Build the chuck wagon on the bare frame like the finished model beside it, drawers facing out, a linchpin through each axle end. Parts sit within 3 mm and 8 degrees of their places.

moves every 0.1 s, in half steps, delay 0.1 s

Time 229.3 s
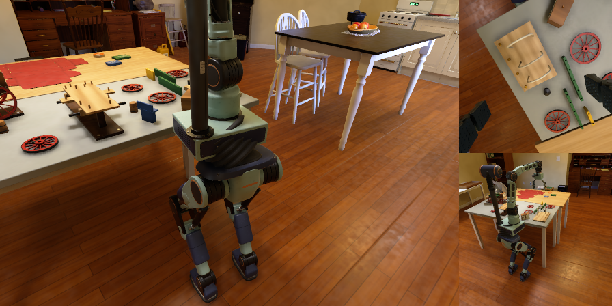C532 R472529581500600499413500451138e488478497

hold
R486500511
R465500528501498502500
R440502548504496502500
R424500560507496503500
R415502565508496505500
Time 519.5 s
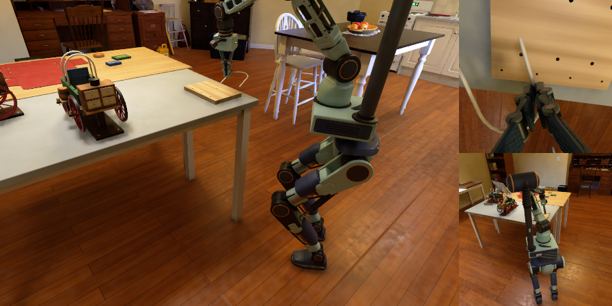C532 R500599585508599514409501542005e550499514

hold
B501502499
B502504497
B505508495
B507513492
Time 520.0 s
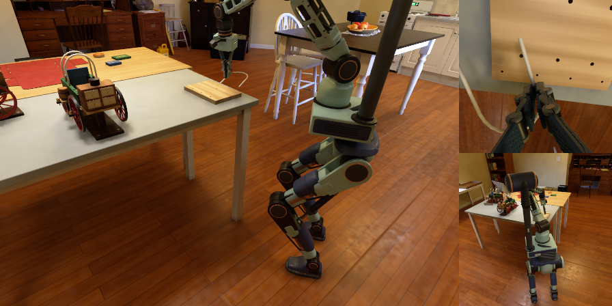C532 R500599585508599514410501543005e548499513

B509516490
B511519488
B512522487
B514525485
B515527483
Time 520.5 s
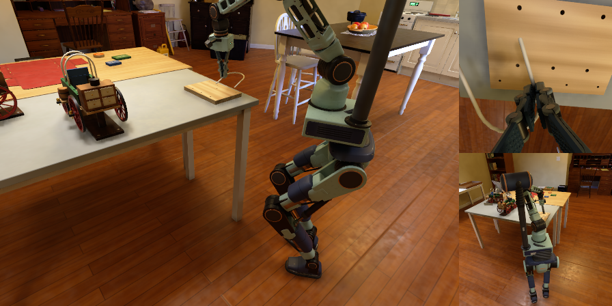C532 R495599582509599514411501547005e541499508

B517529482
B518531481
B520534479
B521536477
B521536477
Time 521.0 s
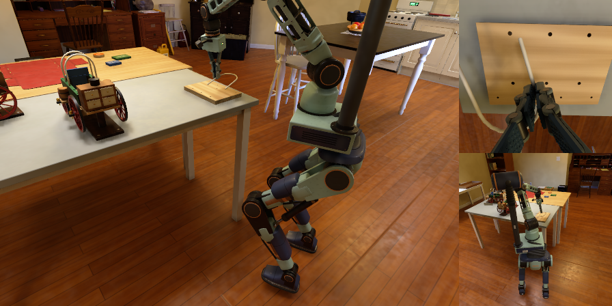C532 R487599578510599513415501552005e526499501

B522537477
B523538476
B522538476
B522538476
B521537477
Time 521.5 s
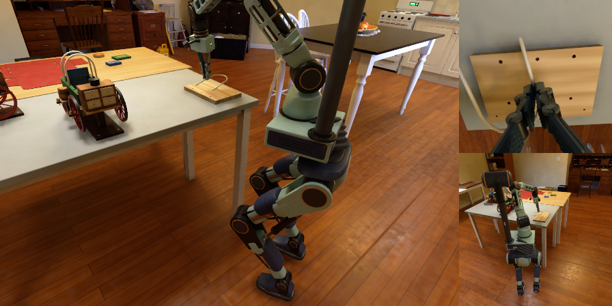C532 R475599574511599512420501559005e507500493

B522536478
B521535479
B519533479
B518532479
B517530481
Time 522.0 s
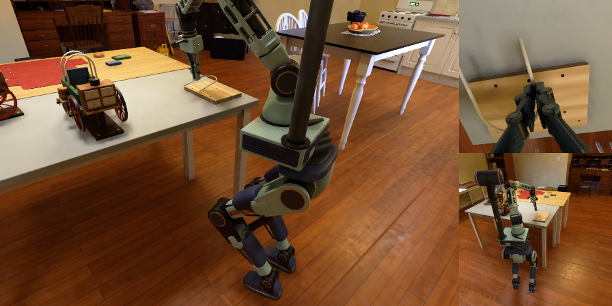C532 R463599571512599511426501567005e489500488

B516527483
B515525485
B513523486
B511520488
B509516490
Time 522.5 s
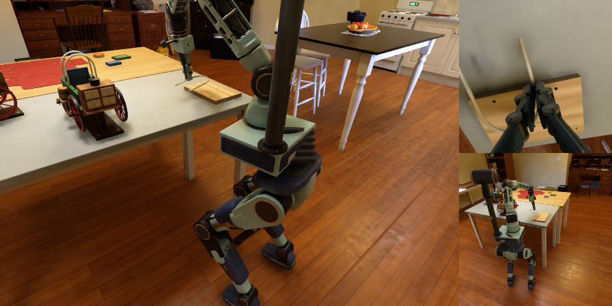C532 R454599569513599511430501571005e474500485

B507512493
B505509494
B503505496
hold
hold
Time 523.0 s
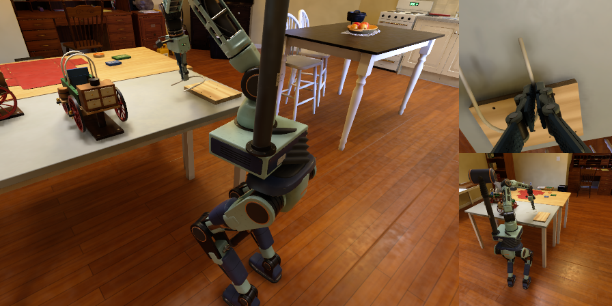C532 R450599568513599510432501573005e468500484

hold
hold
R499520503
R496538505
R494550506500502500500
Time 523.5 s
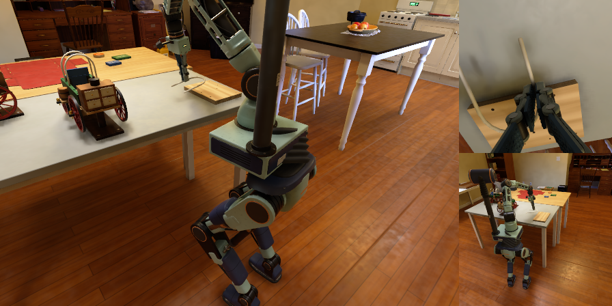C532 R450601569513599510432501573005e468500484

R496552505
R498552504
R497546502
R500532500
R500518500
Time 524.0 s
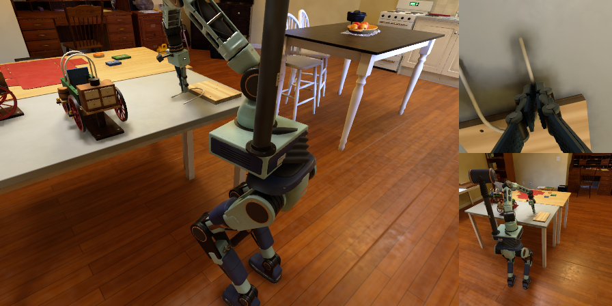C532 R449615570513599510433502574005e463506488

R500508500
R500504500498502501500
hold
R500502500500500500500
hold
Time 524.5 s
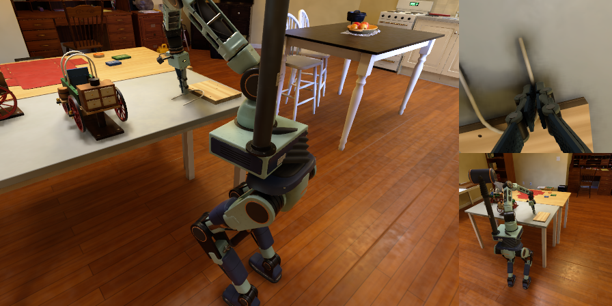C532 R449617570513599510433501574005e463507489

R500502500500500500510
hold
hold
hold
hold
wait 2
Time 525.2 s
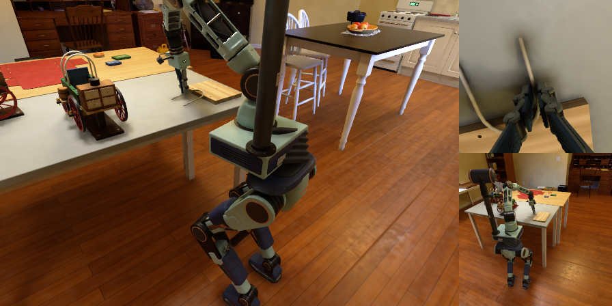C532 R449617570513599510433501574015e463507489

hold
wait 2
R500486500
R502472499498500501500
R506462499490500511500
R511460498482500520500
